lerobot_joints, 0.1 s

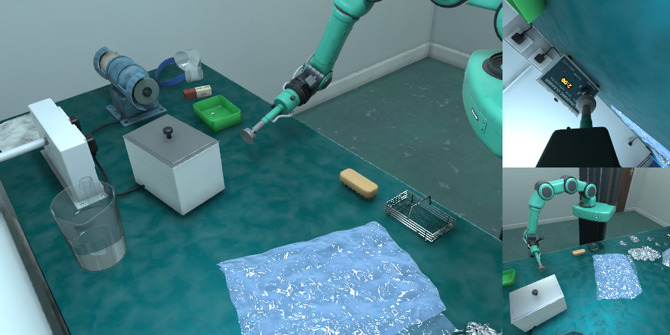R joints 31 72 11 73 -91 -77 155, 622 -27 72, 57 79 -22, -62 24 -75, 40. Torso joints 678. Camera 382 946 704, 19 -79 -59, -98 -18 -8
{"j1.pos": 31.0, "j2.pos": 71.8, "j3.pos": 10.7, "j4.pos": 72.8, "j5.pos": -91.3, "j6.pos": -76.7, "j7.pos": 155.2, "grip.pos": 100, "t1.pos": 678.3}

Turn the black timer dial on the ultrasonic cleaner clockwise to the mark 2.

{"j1.pos": 31.2, "j2.pos": 71.9, "j3.pos": 10.6, "j4.pos": 72.6, "j5.pos": -91.9, "j6.pos": -77.0, "j7.pos": 155.4, "grip.pos": 100, "t1.pos": 678.3}
